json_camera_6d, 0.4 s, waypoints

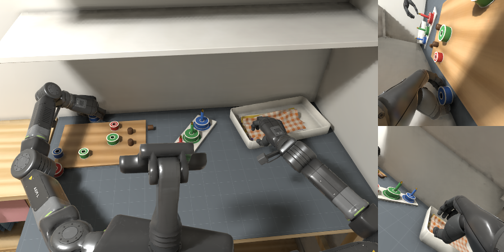R 240 30 1090, -20 20 96, -24 -96 15, 30, tips 15 24 124, 21 69 125, 4 69 125, -13 70 122, -28 72 109. L -396 -45 1298, 4 24 97, -100 -7 6, 41, tips 15 -17 124, 23 -74 126, 6 -72 125, -10 -40 58, -21 -39 53. Base. Camera 855, 1 -74 -67
{"right": {"position": [0.240, 0.030, 1.090], "rotation": [-0.951, 0.199, -0.235, -0.238, -0.960, 0.150], "gripper": 0.030, "thumb": [0.015, 0.024, 0.124], "index": [0.021, 0.069, 0.125], "middle": [0.004, 0.069, 0.125], "ring": [-0.013, 0.070, 0.122], "little": [-0.028, 0.072, 0.109]}, "left": {"position": [-0.396, -0.045, 1.298], "rotation": [-0.082, 0.968, -0.237, -0.996, -0.071, 0.057], "gripper": 0.041, "thumb": [0.015, -0.017, 0.124], "index": [0.023, -0.074, 0.126], "middle": [0.006, -0.072, 0.125], "ring": [-0.010, -0.040, 0.058], "little": [-0.021, -0.039, 0.053]}, "base": [0.000, 0.000, 0.000]}

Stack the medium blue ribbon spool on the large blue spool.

{"right": {"position": [0.240, 0.030, 1.090], "rotation": [-0.953, 0.197, -0.229, -0.235, -0.960, 0.151], "gripper": 0.030, "thumb": [0.015, 0.024, 0.124], "index": [0.021, 0.070, 0.125], "middle": [0.004, 0.070, 0.125], "ring": [-0.013, 0.070, 0.122], "little": [-0.028, 0.071, 0.110]}, "left": {"position": [-0.386, -0.064, 1.270], "rotation": [-0.071, 0.967, -0.245, -0.997, -0.059, 0.054], "gripper": 0.026, "thumb": [0.015, -0.031, 0.122], "index": [0.023, -0.067, 0.124], "middle": [0.006, -0.063, 0.123], "ring": [-0.010, -0.041, 0.057], "little": [-0.021, -0.041, 0.051]}, "base": [0.000, 0.000, 0.000]}
